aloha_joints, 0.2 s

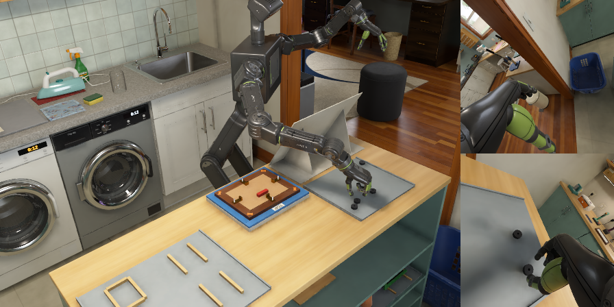R joints 55 64 -55 60 91 -51 -27, 559 -522 52, -1 0 -100, 98 21 -1, 19, tips 15 23 124, 15 70 125, 7 43 74, -10 41 67, -22 39 60. L joints 75 56 -36 101 66 -102 29, 508 338 331, 0 0 -100, -100 0 0, 96, tips 15 12 123, 21 -106 124, 4 -106 125, -13 -107 122, -28 -104 102. Torso joints 463. Base. Camera 629 -1969 1061, -32 80 -50, 94 34 -6
[1.310, 0.986, -0.620, 1.762, 1.147, -1.773, 0.506, 1.00, 0.015, 0.012, 0.123, 0.021, -0.106, 0.124, 0.004, -0.106, 0.125, -0.013, -0.107, 0.122, -0.028, -0.104, 0.102, 0.952, 1.111, -0.951, 1.040, 1.589, -0.889, -0.465, 0.20, 0.015, 0.023, 0.124, 0.015, 0.070, 0.125, 0.007, 0.043, 0.074, -0.010, 0.041, 0.067, -0.022, 0.039, 0.060, 0.463, 0.000, 0.000, 0.000]

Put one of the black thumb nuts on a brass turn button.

[1.309, 0.987, -0.620, 1.763, 1.146, -1.772, 0.506, 1.00, 0.015, 0.012, 0.123, 0.021, -0.106, 0.124, 0.004, -0.106, 0.125, -0.013, -0.107, 0.122, -0.028, -0.104, 0.102, 0.941, 1.109, -0.988, 1.028, 1.615, -0.846, -0.472, 0.19, 0.015, 0.023, 0.124, 0.015, 0.070, 0.125, 0.007, 0.043, 0.074, -0.010, 0.041, 0.067, -0.021, 0.039, 0.060, 0.463, 0.000, 0.000, 0.000]
